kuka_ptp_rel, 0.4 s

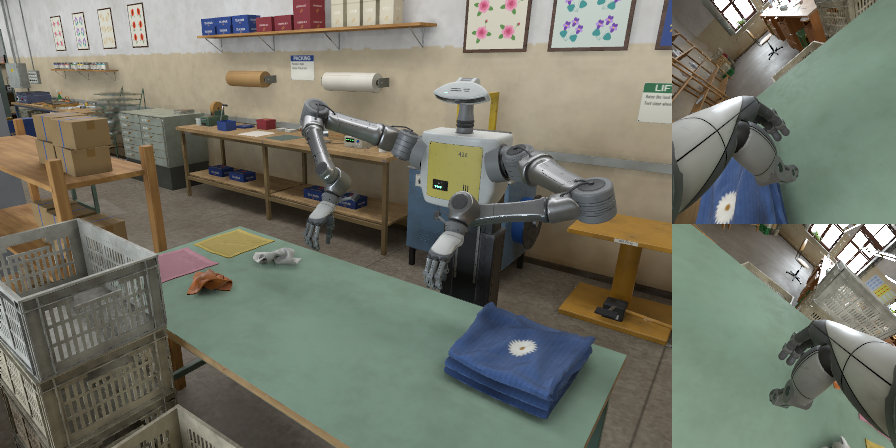R joints 102 73 -115 118 -126 47 -95, 568 -265 974, 0 -1 -100, 100 0 0, 50, tips 13 18 134, 25 84 135, 6 84 135, -11 84 131. L joints 66 67 -83 135 35 -75 94, 569 195 972, 0 0 -100, -100 0 0, 50, tips 13 -18 134, 25 -84 135, 6 -84 135, -11 -84 131. Torso joints 750. Base. Camera 1729 795 1600, -72 -61 -33, -65 76 -1

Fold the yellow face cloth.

R: PTP_REL {A1 0.03, A2 -0.10, A3 0.04, A4 0.02, A5 0.02, A6 0.12, A7 0.07}
R: GRIP(49.8)
L: PTP_REL {A1 -0.07, A2 0.12, A3 0.01, A4 0.00, A5 -0.03, A6 0.14, A7 -0.04}
L: GRIP(49.9)
SET_base({forward 0.8, left -130.7, turn_left 0.00})
